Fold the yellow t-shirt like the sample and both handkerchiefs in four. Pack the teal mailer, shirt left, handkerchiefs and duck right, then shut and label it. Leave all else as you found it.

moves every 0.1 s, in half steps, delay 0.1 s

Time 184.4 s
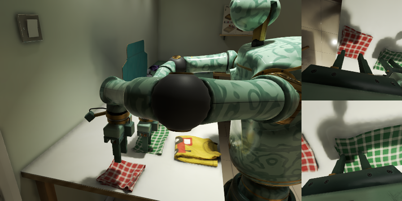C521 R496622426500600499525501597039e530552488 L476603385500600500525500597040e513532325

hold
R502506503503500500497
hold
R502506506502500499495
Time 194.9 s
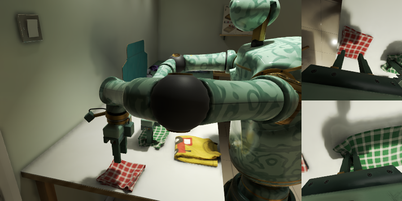C521 R499622435499600497524503597010e532551500 L476603385500600500525500597040e513532325

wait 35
R502508503500500500495
R502506503500500500495
hold
hold
hold
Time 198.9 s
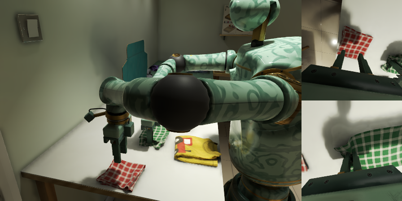C521 R499622435499600497524503597009e532551500 L476603385500600500525500597040e513532325

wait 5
R501502504
R501496504500502500500
R502488503496502501500
R502480503494500502500
R502472506491500502500
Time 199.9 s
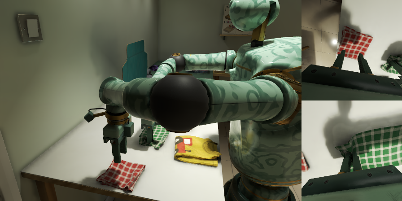C521 R499620436498600495525506597009e532550502 L476603385500600500525500597040e513532325

R503468510491500502500
R508464517488500501500
R508464524487500502500
R510466530487500502500
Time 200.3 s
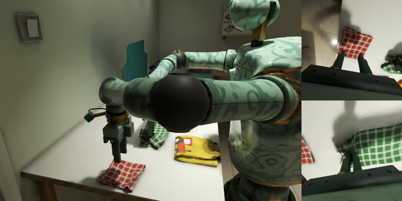C521 R500612440496599485524515596009e535548511 L476603385500600500525500597040e513532325

R511472534487500502500
R512476539487500502500
R513482540487500502500
R514488542487500502500
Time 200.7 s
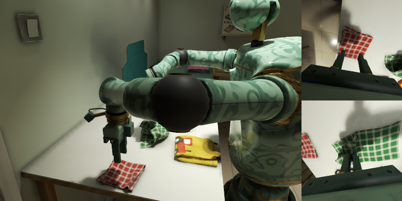C521 R502608448494597477524524594009e541547523 L476603385500600500525500597040e513532325

R512494543487500502500
R512502543487500502500
R513508540487500502500
R512516539488500501500
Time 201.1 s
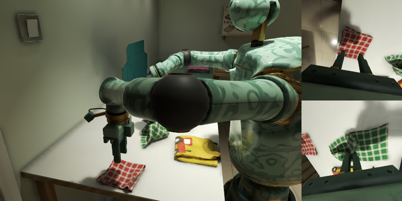C521 R505608457491594468523533591009e550551535 L476604385500600500525500597040e513532325

R512520536488500501500
R510526533487500502500
R509530528487500502500
R507532520488500504500
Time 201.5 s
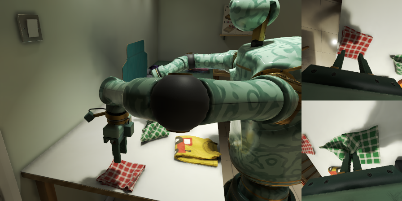C521 R507614465490590458523543587009e558558542 L476603385500600500525500597040e513532325

R504530512488502504500
R503526508491502502500
R502522506494500502500
R501516502496500501500
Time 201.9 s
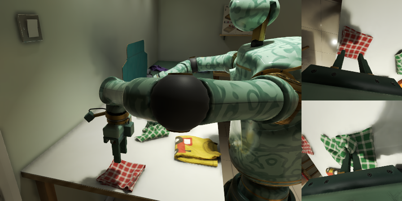C521 R507619466488588453522548585009e563563545 L476603385500600500525500597040e513532325

R502508499496500501500
R502502499498500501500
hold
hold
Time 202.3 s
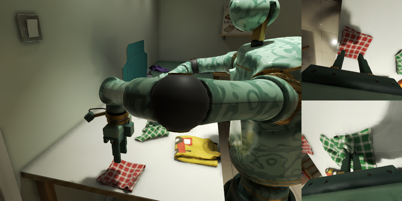C521 R507620466487587452522549584009e563564545 L476604385500600500525500597040e513532325

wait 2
R502496499
R502492499502500499500
R500486500506500498500
R500480497509500498500
R500474493510500497500
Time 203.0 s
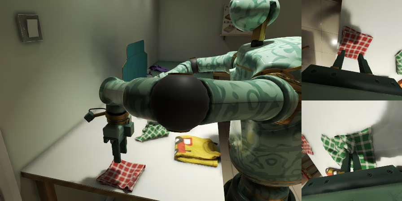C521 R507618466488589455523546586009e562562545 L476604385500600500525500597040e513532325

R497468490513500498500
R495464484515500496500
R494464475516500495500
R492466469516500495500
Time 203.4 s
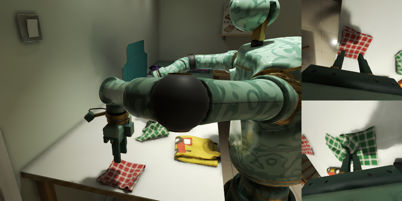C521 R506611462491593464524537590009e555555540 L476603385500600500525501597040e513532325

R491470464518500497500
R491476462518500497500
R490482460518500497500
R490490457518498497500
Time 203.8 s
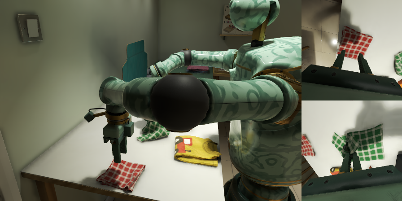C521 R504606455493597475525526593009e545547529 L476604385500600500525501597040e513532325

R489494456516498498500
R489500456515500496500
R488506457515500496500
R490514460518500497500
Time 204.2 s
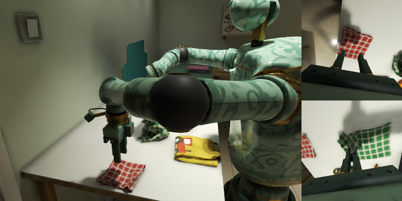C521 R502606445497599488525513596009e537543515 L476604385500600500525501597040e513532325

R490520463518500497500
R492526469516500498500
R494530472516500498500
R497532480515500496500
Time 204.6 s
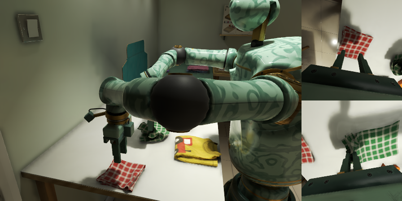C521 R500611438500600498525502597009e532543501 L476604385500600500525500597040e513532325

R496530485513500498500
R497526492512500499500
R499520496509500498500
R502514499
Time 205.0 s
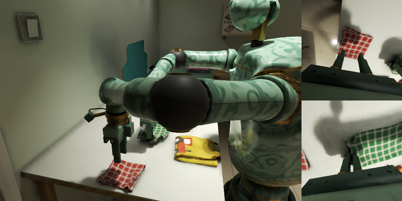C521 R499617435502600508525492596009e531545493 L476604385500600500525500597040e513532325

R502508499503500500500
hold
hold
hold
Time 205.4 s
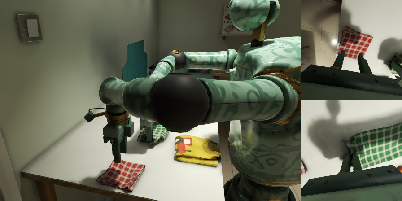C521 R499619435503599510525490596009e530546492 L476604385500600500525500597040e513532325

R500504497494500502500
R500510493485500504500
R500512493482498503500
R500510493484500505500
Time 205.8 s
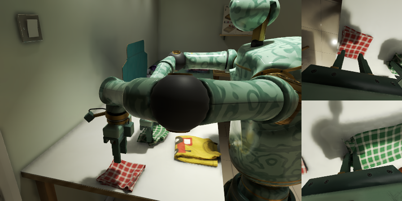C521 R499621434501600502525498597009e531548496 L476604385500600500525500597040e513532325

R500506497490500503500
hold
hold
hold
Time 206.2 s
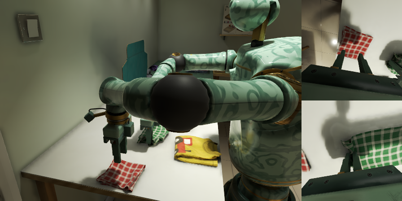C521 R499621434500600497525503597009e531550498 L476604385500600500525500597040e513532325

R502502499
R502506496
R502510496
R502508499
hold
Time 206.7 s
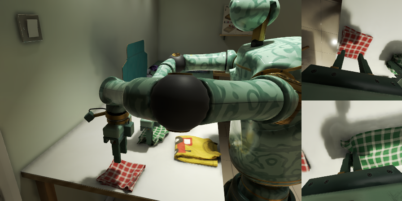C521 R499622433499600498525502597009e531550498 L476603385500600500525500597040e513532325

R502506499
R502504499500500500514
R500504497500500500504
R501504494500500500504
R499504496
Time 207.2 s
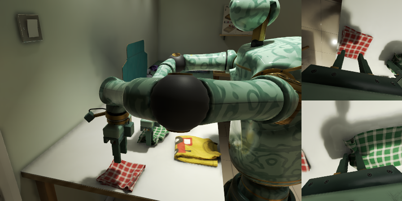C521 R499622433499600498525502597013e531550497 L476604385500600500525500597040e513532325

R498504494498500501511
R500504493
R500504493500500500506
R500504493
